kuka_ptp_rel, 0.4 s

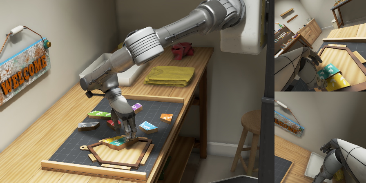R joints 110 37 -68 89 -102 92 -105, 587 62 500, 0 0 -100, 100 0 0, 104, tips 9 -10 133, 25 112 135, 7 113 135, -11 113 131. L joints 40 83 -72 93 -96 94 -2, 366 535 66, 0 1 -100, 92 -38 0, 59, tips 12 -13 135, 26 -89 135, 7 -88 136, -11 -43 69. Torso joints 793. Camera -434 1804 890, 46 -80 -40, -88 -47 -6

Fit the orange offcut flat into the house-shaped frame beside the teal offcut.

R: PTP_REL {A1 0.00, A2 -0.06, A3 -0.02, A4 -0.09, A5 -0.01, A6 -0.01, A7 -0.04}
L: PTP_REL {A1 -0.29, A2 -2.17, A3 2.01, A4 7.76, A5 6.34, A6 1.19, A7 18.10}
L: GRIP(60.1)
L: SET_ring({ring_x 0.0, ring_y 0.0, ring_z 1.0})
